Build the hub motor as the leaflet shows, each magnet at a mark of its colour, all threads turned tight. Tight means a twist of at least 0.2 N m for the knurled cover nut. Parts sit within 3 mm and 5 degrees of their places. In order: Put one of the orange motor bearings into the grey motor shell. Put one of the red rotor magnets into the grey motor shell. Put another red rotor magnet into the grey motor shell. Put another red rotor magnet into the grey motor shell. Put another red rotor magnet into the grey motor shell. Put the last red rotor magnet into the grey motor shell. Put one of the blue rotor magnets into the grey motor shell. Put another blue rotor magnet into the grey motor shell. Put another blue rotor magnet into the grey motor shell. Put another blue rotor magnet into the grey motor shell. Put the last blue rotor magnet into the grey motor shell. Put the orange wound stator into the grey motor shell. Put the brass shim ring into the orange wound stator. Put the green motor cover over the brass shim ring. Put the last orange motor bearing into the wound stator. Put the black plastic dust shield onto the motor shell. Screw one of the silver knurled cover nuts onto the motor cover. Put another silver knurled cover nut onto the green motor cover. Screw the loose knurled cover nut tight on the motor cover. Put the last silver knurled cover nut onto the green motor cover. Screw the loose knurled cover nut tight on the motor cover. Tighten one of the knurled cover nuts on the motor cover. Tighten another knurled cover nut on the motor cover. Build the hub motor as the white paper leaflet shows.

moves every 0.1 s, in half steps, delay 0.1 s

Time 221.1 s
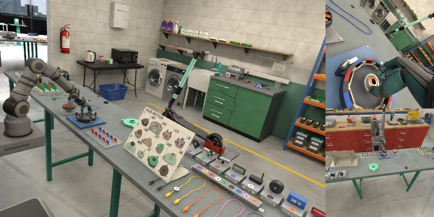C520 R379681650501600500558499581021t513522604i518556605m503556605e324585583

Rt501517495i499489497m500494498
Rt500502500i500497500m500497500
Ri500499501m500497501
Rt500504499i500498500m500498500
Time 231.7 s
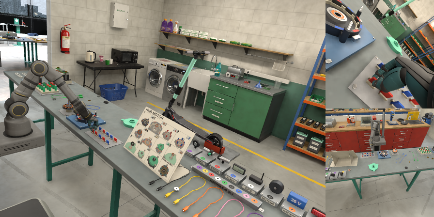C520 R405688606500600500568500573000t513532604i520544605m505545605e336585573

R500480500
R500454500
R500422502498496500500
R498394508500490500500
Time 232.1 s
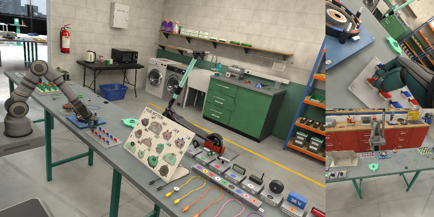C520 R405684606500600500568500573000t513532604i521544605m507545605e333583571

R493394522500472500500
R484414539502446500500
R475446557502424500500
R468472570504408498500
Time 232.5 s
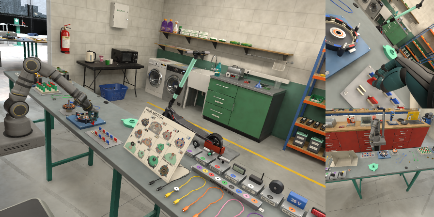C520 R404670609501600501556499583000t513532604i521544605m507545605e329581568

R466488576506402498500
R466496576506398500500
R468498576506398500500
R468500576506398502500
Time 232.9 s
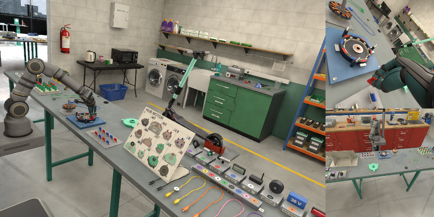C520 R399667620500600503509497600000t513532604i521544605m507545605e335584573

R468500576508398502500t503519492
R466500578508398504500e559562559
R468510574506404504500
R471526567506414504500
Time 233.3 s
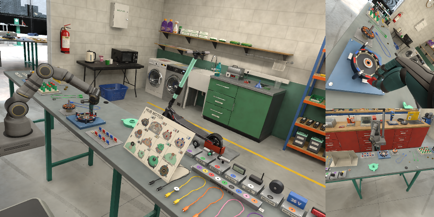C520 R394667632497600505457494590000t513532604i521544605m507545605e344593581

R477546551504432504500
R484560531502456502500
R491558516
R496540506
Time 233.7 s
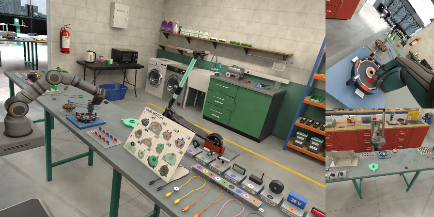C520 R390674640493600505429492570000t513532604i521544605m507545605e350602587

R500520502502498500500
hold
hold
R500500500500500500500
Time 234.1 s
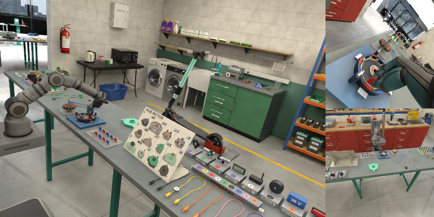C520 R390678641493600506428491568000t513532604i521544605m507545605e351603588

hold
R500498500498502498500
R500498500496508498500t504520492i497490496
R500496500496512496500
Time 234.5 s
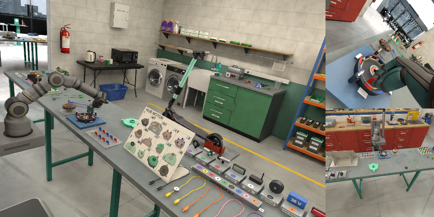C520 R390678641494600505428492569000t513532604i521544605m507545605e351603588

R500498500496514496500
R500500500496512496500
R500504500
R500506500
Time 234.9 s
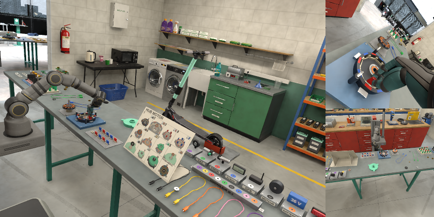C520 R390678641496600503433495574000t514532604i522544605m507545605e349601588

R500508500
R500508498
R502510498
R502512496
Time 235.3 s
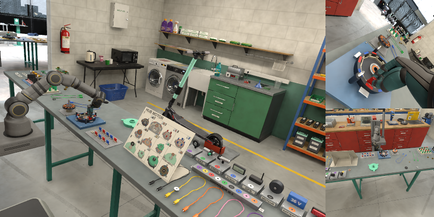C520 R390679641496600503433495574000t514532604i522544605m507545605e349601588

R502514498
R502514498
R500516498
R500514498
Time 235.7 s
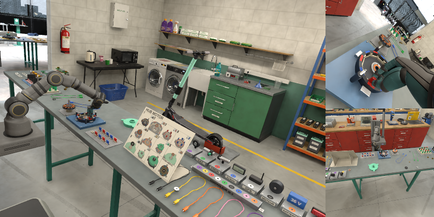C520 R390681640496600503433495574000t514532604i522544606m507545605e350602588

hold
hold
hold
hold
Rt502510496i497495498m499495498
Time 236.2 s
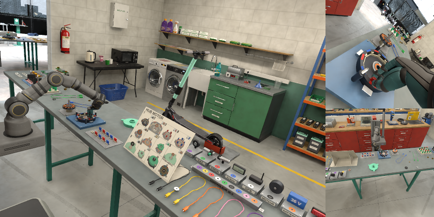C520 R390682640496600503433495574000t514532604i522544606m507545605e350603588

Rt500499500i500499500m500499500
Ri500501500m500501500
Rt500499500i501501500m500502500
Rt500498500i500502500m500502500
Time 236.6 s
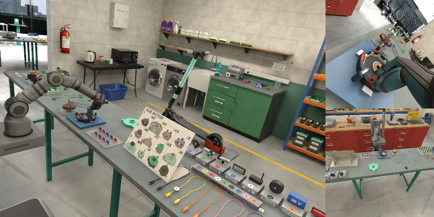C520 R390682640496600503433495574003t513530604i522545606m507547605e350603588

R502500500t500497500i500503500m500503500
Rt500494500i500509500m500505500
Rt500497500i499506499m499504500
Rt500499500i498503499
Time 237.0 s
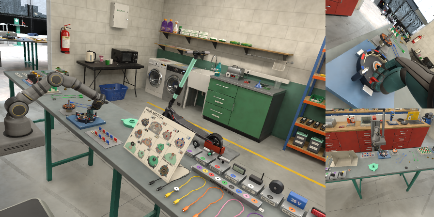C520 R390682640496600503433495574013t513526604i522552606m507551605e350603588

Ri498500500m499501500
R500482500
R500456500t499500500m499500500
R509432490500512500500
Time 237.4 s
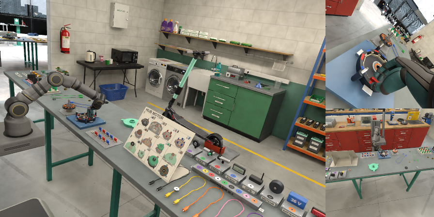C520 R390680640496600503433495574013t513526604i520552606m506552605e350602588

R523420475500530498500
R544430458498554498500
R561454441498576498500
R572476432498590500500e470458464
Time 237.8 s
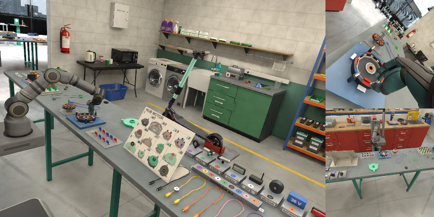C520 R395670636498600503450496586013t512526604i520552606m505552605e346595583

R576490426498598500500
R578496424498602500500
R580498424496602498500
R580500422496602498500
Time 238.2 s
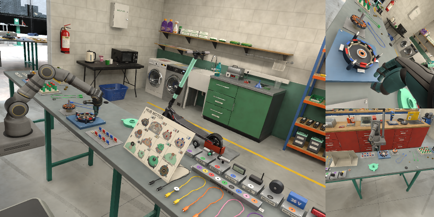C520 R407669625499600503499497600013t512526604i520552606m505552605e342590578

R580498424496602500500
R578510426496598500500
R576528430498594500500
R563556441498578500500
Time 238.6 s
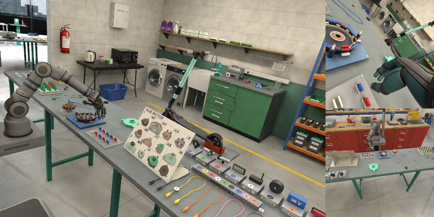C520 R418670614500600501549499587013t512526604i520552606m505552605e340588576

R542586460498554500500
R525596477498530500500
R511590491
R504566496e525524513
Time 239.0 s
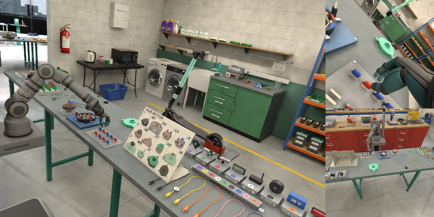C520 R424683609500600500568500573013t512526604i520552606m505552605e344592579

R500538498
hold
hold
hold
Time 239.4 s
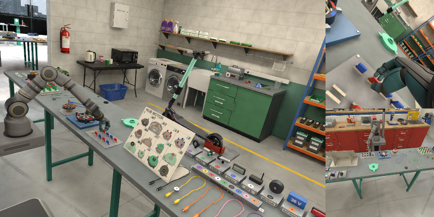C520 R424688608500600500568500573013t512526604i520552606m505552605e346594580

hold
Rt500503500i500496500m500497500
Rt500505500i500494500m500495500
Rt500505500i500494500m500495500
Rt500505500i500493500m500495500
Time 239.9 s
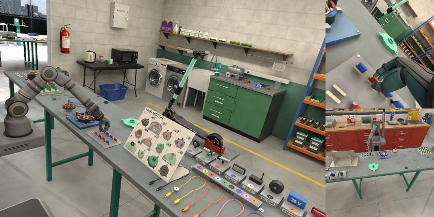C520 R424688608500600500568500573005t513530605i520547606m505548605e346594580

Rt500505500m500495500
Rt500501500i499497499m500498500
Rt501509497i498494498m500497498
Rt502517493i498492496m499494496
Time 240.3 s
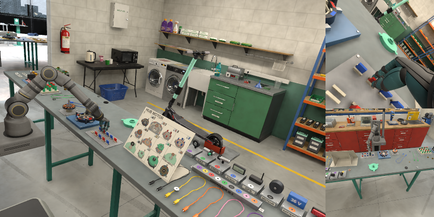C520 R424687609500600500568500573002t512530605i520544606m505545606e346594580

Rt503522490i498491495m499492495
R500498500
R500492500i497490495
R500468500t502518492
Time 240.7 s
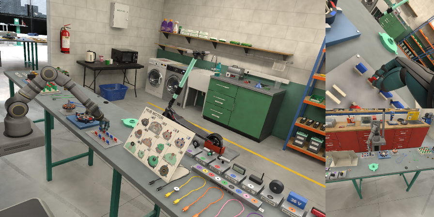C520 R424687609500600500568500573000t513533604i521545606m505545605e346594580

R500442500
R496412508500502500500
R487398519500504500500
R469404548500510500500
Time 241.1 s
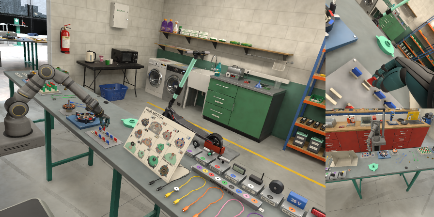C520 R423677609500600500568500573000t513533604i521545606m505545605e341590579

R448424579500516500500
R430452609500520498500
R417476628502524498500
R411490638502526498500e419504556
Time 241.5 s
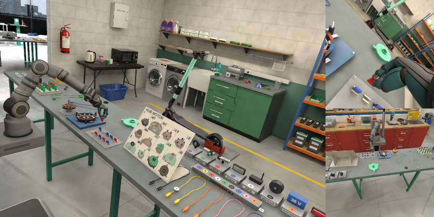C520 R415668623501600500575500567000t513533604i521545606m505545605e331586581

R409496641502526498500e414518572
R409500641502526498500e405534585
R409502639502526498500
R420516624502522498500
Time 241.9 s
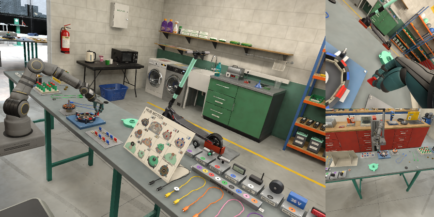C520 R401668643501600500583499556000t513533604i521545606m505545605e318589592

R433532603502518498500
R454552570502512500500
R474560539502508500500
R489548517
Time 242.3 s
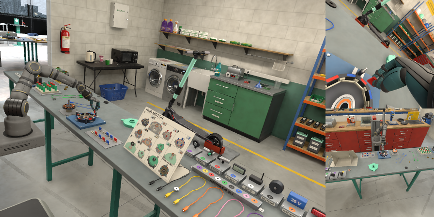C520 R392674657502600501587498549000t513533604i521545606m505545605e310597601

R498530506
hold
hold
hold
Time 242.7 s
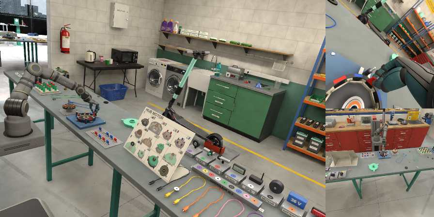C520 R392677658502600501588498548000t513533604i521545606m505545605e310599603

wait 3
R502498498i496488495
hold
hold
R502498496498502500500
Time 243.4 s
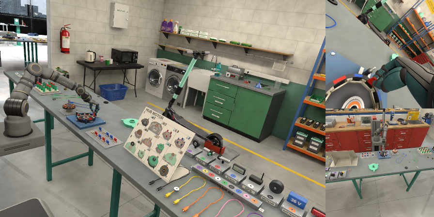C520 R392677658502600501588498548000t512533604i519545606m505545605e310599603

R502498496496504502500
R500500496
R500506496496504502500
R500508498
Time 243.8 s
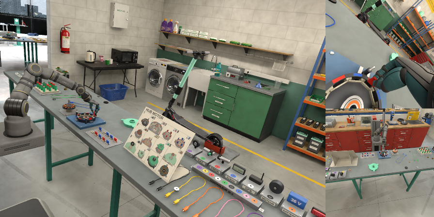C520 R392677657501600500588499547000t512533604i519545606m505545605e309600603

R502510498
R502510500500500500500
R504510500
R504512500
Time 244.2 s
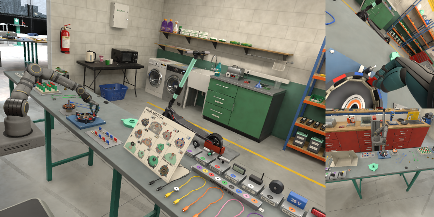C520 R392679657501600499589500546000t512533604i519545606m505545605e309600604

R504512500
R504514500
R502516498
hold
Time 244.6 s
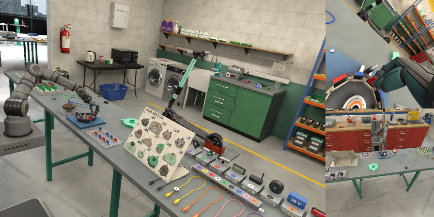C520 R392680657501600499589499546000t512533604i519545606m505545604e310601605

R502498498
Rt501518493m500493497
hold
hold
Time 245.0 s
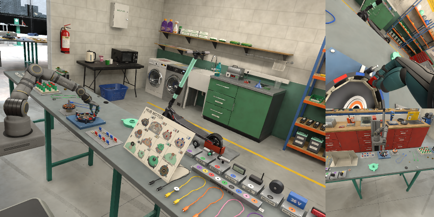C520 R392680657501600499589499546000t512533604i519545606m505545605e310601605

hold
R502502498
hold
R502506496
R502512496
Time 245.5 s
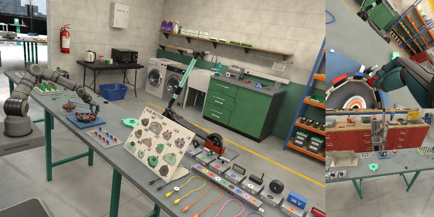C520 R392680657501600499589499546000t512533604i519545606m505545605e310601604

R502516496
R502518496
R504518496500500502500
R504498498t500518492
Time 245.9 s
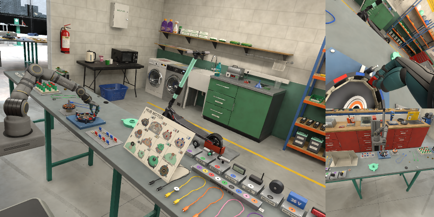C520 R392680658502600499589499546000t513533604i519545606m505545604e310601605

R504498496
R504496496500500500500
hold
hold
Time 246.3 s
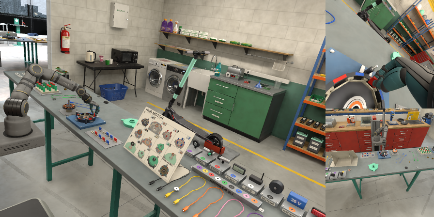C520 R392680657501600499589499546000t512533604i519545606m505545605e310601604

R502502498
R502496496
R502486496
R502478496
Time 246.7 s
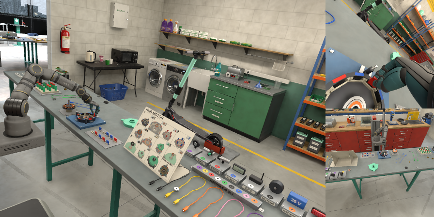C520 R393680657501600499589499546000t512533604i519545606m505546605e310600604

hold
hold
hold
hold
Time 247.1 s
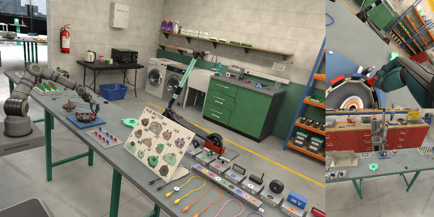C520 R393677657501600499589499547000t511533604i519545606m505546605e310600603

hold
R500498500502502500500
R498500500508508498500
R496500498512512495500
R494502498516512493500
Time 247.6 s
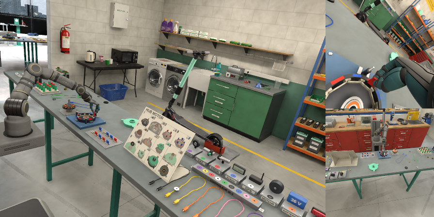C520 R392677657502600502590497544000t511533604i519545606m505546605e309599603

R496502498514510495500
R498506498
R500508500504504498500
R500510500
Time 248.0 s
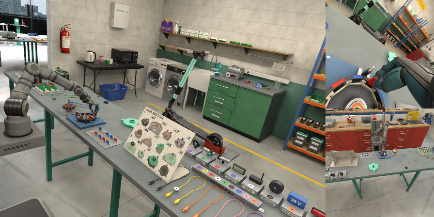C520 R392678657505600508591492540000t511533604i519545606m505546605e308599603

R502510500t502517493i499489495m499491495
R504510500
R504510500
R504512500
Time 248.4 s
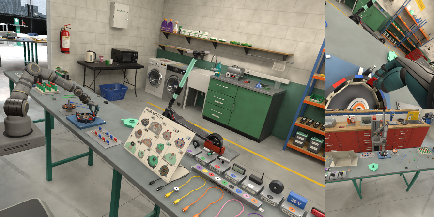C520 R392680657505600508592492539000t511533604i521544605m504546605e308600603

R502512500i497491497m501490495
R502514500
R502512500
hold
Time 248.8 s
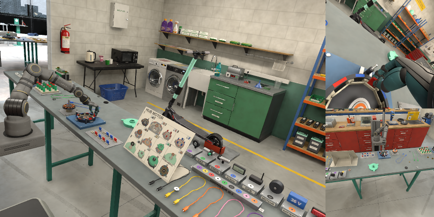C520 R392681657505600508592492539000t511533604i521544606m506546605e308600604

hold
Rt503517493i496490496
hold
hold
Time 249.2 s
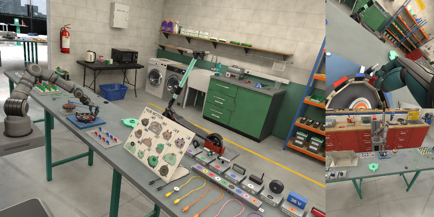C520 R392682657505600508592492539000t512533604i520544606m506546605e308600604

hold
Rt502510496i499494497m499495497
Rt500501500i500499500m500499500
Rt500499500i500501500m500501500
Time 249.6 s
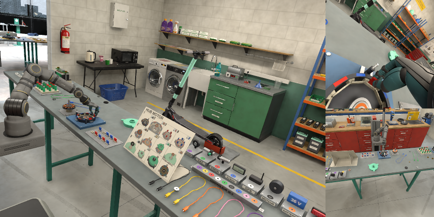C520 R392682658505600508592492539001t512532604i519545606m506546605e309600604

Rt500499500i500501500m500502500
Rt500498499i500504500m500502499
Rt500498500i500504500m500503500
Rt501496500i500510500m500505500
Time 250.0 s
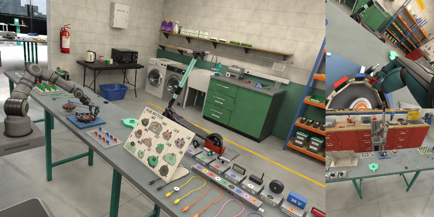C520 R392682658505600508592492539006t511529604i519545606m506549605e309600604

Rt501496500i501512500m500504500
Rt501498500i501508499
Rt501500500i501501499m499500500
R500488498
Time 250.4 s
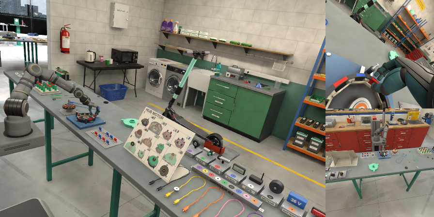C520 R392682658505600508592492539015t512526604i520554606m506552605e309600604

R502464498
R505440486500498500500
R514422465500494502500
R526428431498488502500
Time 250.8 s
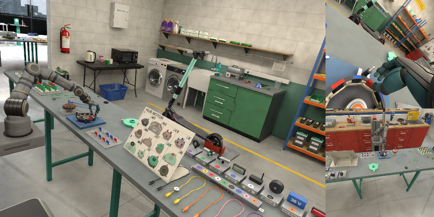C520 R392675656505600508591492540013t513526604i520552606m505552605e308597601

R539450396496480504500
R549474368494474504500
R554490355494470504500
R556494351494470504500e578448384
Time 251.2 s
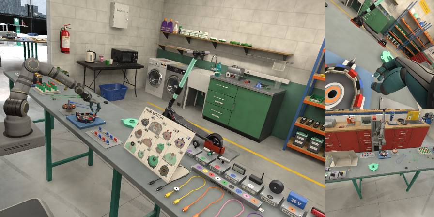C520 R399670639502600506586495550013t513526604i520552606m505552605e317586587

R556494349494470502500e563464397
R556496349494470502500
R554498347494468502500
R554512355494470502500
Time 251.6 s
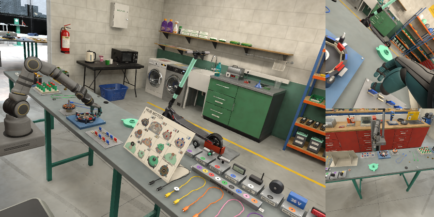C520 R407669617500600503578498563013t513526604i520552606m505552605e327581572

R547534370494474502500
R537562398494480500500
R525586433496486500500
R514592463
